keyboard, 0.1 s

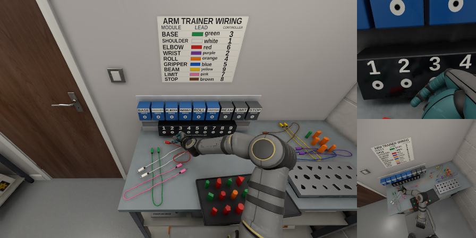R -27 613 558, -69 67 28, 37 0 93, 14, tips 12 21 105, 13 58 105, 6 36 63. Base. Camera 666, 0 63 77, 100 0 0

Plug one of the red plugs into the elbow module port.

> f1 w1
